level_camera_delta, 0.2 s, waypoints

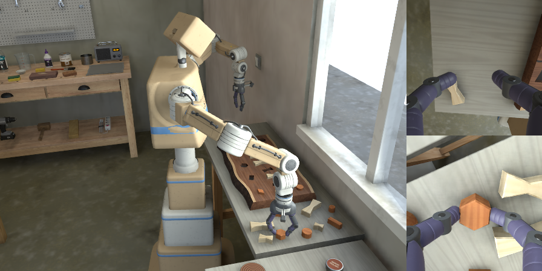R 259 970 1103, 0 100 0, -97 0 22, 28, tips 0 -22 145, 0 23 146. L 175 830 2004, 0 100 0, 34 0 -94, 40, tips 0 29 146, 0 -28 147. Base. Camera 996, -2 45 89, 100 4 0

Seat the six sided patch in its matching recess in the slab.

R499480501500501500484t500537478i500448464 L500500500500500500501t500500500i500500500 B500500500
